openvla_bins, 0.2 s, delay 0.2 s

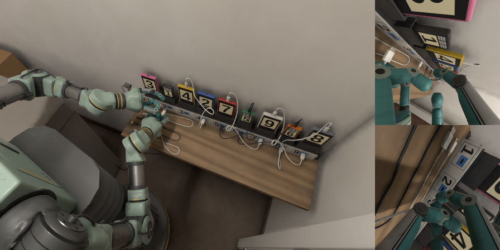R -116 -33 993, 28 -43 86, 15 -86 -48, 12, tips 0 28 101, 7 1 141, -7 1 140. L -104 -105 903, 88 -11 47, 5 -95 -31, 10, tips 0 0 146, 16 -10 108, -17 -10 109. Base. Camera 1705, -5 -48 -88

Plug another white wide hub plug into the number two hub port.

128 128 128 128 128 128 23 128 128 128 128 128 128 128 128 128 128 128 128 128 128 128 18 128 128 128 128 128 128 128 128 128 128 128 128
